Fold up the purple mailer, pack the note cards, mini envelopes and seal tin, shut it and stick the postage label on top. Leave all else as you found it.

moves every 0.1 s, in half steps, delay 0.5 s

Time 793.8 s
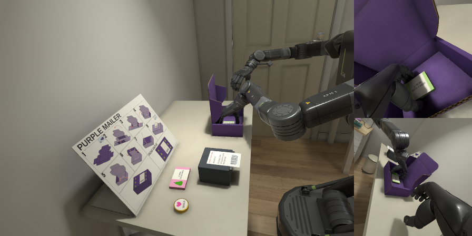C527 R577611536469594483428466439055t514512625i521582626m504582626r488582621l473584609e684577573 L545636481500600500595500470070t515496624i521411626m504411626r487411622l473412609e573588393

L531408485t500503500i500497500m500497500r500496499l499493498e488458496
L542424464t500506500i500493500m500493500r500493499e490464478
L551442441l499493498
L547464419l499494498
L531476408
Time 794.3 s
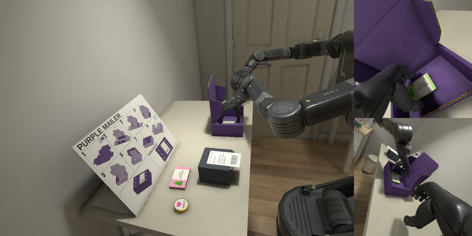C527 R577611536469594483428466439055t514512625i521582626m504582626r488582621l473584609e684577573 L548624480500600500595500470070t515496624i521411626m504411626r487411622l473412610e571583392

L496490401l500498499
L461496399e517488394
L436500404e523484398
L423498411e528486411
L411498419500498500500e526486431
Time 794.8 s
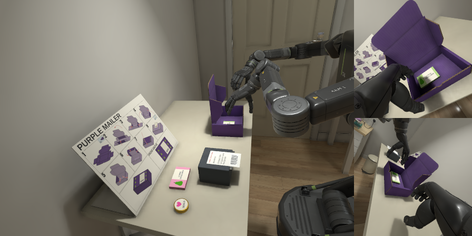C527 R577611536469594483428466439055t514512625i521582626m504582626r488582621l473584609e684577573 L558611467499600500595501470082t515502624i521404626m504404626r487404621l472404607e570578384

L406498428
L402498433500498500500
L400498434500498500500
L399498432
L401498432501496502500
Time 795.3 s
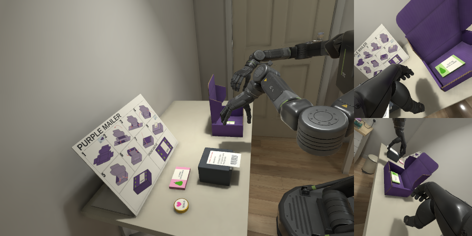C527 R577611536469594483428466439055t514512625i521582626m504582626r488582621l473584609e684577573 L545610443500600500595500470083t515502624i521404626m504404626r487404621l473405607e575576359

L402498433
L400496436e494490506
L400496436501498502500e490488514
L400498436
L405500437
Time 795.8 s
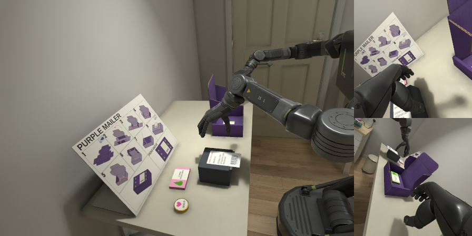C527 R577611536469594483428466439055t514512625i521582626m504582626r488582621l473584609e684577573 L516611424501600500596499472083t515502624i521404626m504404626r487404621l473405607e580573349

L411508441499498503500
L436528457
L463552475
L486574490
L497580499
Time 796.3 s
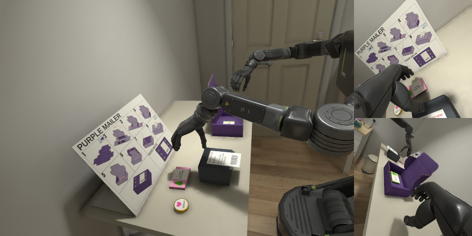C527 R577611536469594484428466439055t514512625i521582626m504582626r488582621l473584609e684577573 L490611407500600500596500473083t515502624i521404626m504404626r487404621l473405607e577571354

L502554499
L503518501
hold
hold
hold
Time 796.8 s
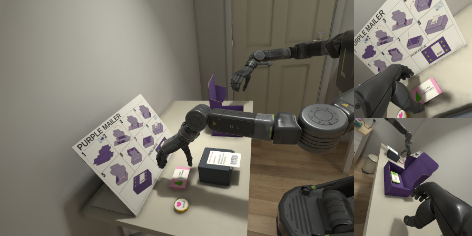C527 R577611536469594484428466439055t514512625i521582626m504582626r488582621l473584609e684577573 L480625400500600500597500474083t515502624i521404626m504404626r487404621l473405607e575576360

hold
hold
L503498501
hold
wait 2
L502518499
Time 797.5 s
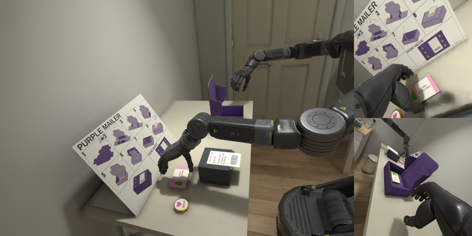C527 R577611536469594483428466439055t514512625i521582626m504582626r488582621l473584609e684577573 L480628400499600500597501474083t515502624i521404626m504404626r487404621l473405607e575578360

L502538499
L502544499
L502536499
L502520499
hold
hold
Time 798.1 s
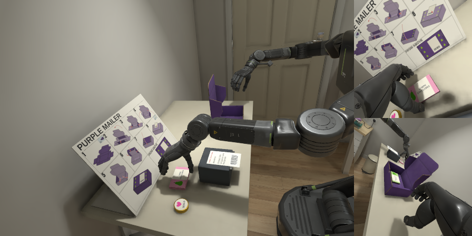C527 R577611536469594483428466439055t514512625i521582626m504582626r488582621l473584609e684577573 L480632401499600500597500474083t515502624i521404626m504404626r487404621l473405607e575579361

Lt500497500i500501500m500502500r500504500l500503501
Lt500492500i500507500m500508500r500510500l500508502
Lt500488500i500510500m500511500r500513500l499513502
Lt500489500i500510500m500512500r500513500l499511500
Lt500489500i500510500m500512500r500512500
Lt500490500i500510500m500511500r500505500l500500499
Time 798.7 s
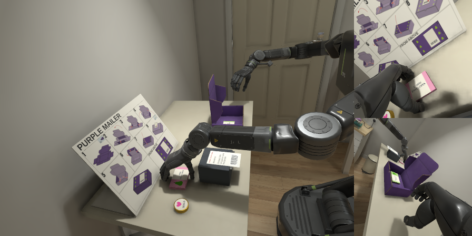C527 R577611536469594483428466439055t514512625i521582626m504582626r488582621l473584609e684577573 L480637401499600500597501474083t515502624i521404626m504404626r487404621l473405607e575582362

Lt500500499i500498500m500500499r501500500
Lt500494500i500498500m500499499r501500500
Lt500488499i499500499m500500499
Lt500487499i499505499m501503499r500501500
Lm501504499
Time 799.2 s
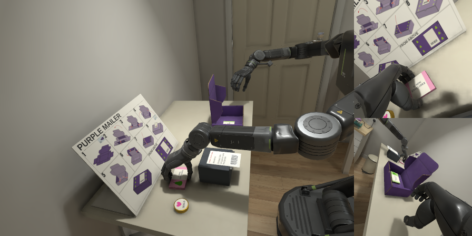C527 R577611536469594483428466439055t514512625i521582626m504582626r488582621l473584609e684577573 L480637401499600500597501474058t515490625i521416626m504417626r487419621l473421609e575582362

Lt499487499i500508500m501507499r500502500l500502500
Ll500503500
hold
Li500506500r500502500
hold
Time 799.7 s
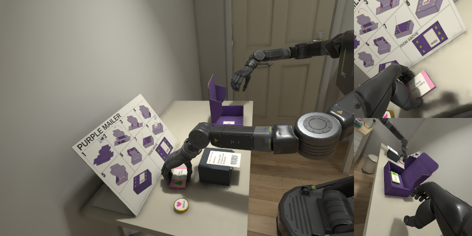C527 R577611536469594483428466439055t514512625i521582626m504582626r488582621l473584609e684577573 L480637401499600500597501474055t516487624i521417625m504417625r488419621l473419609e575582362

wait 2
L502456499e495476491
L502416499
L501392497
L506400500
L519414512
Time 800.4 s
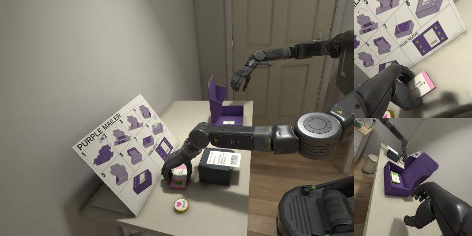C527 R577611536469594483428466439055t514512625i521582626m504582626r488582621l473584609e684577573 L480637401499600500597501474055t515488625i521418626m504418625r488420621l473422609e575582362

L539436526
L567464544
L586486556499502498500e517498464
L598498567e516500469
L598498567501502497500
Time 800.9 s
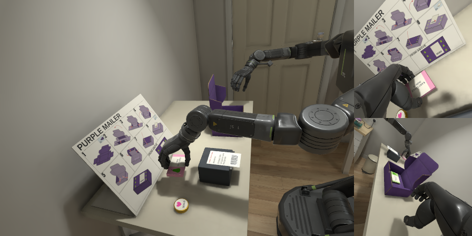C527 R577611536469594483428466439055t514512625i521582626m504582626r488582621l473584609e684577573 L481619401499600500597501474055t515488625i521418626m504418625r488420621l473422609e575574359

L598500567502502499500
L601500568
L600500566499502498500
L598498567499504498500
L599500568e489504523
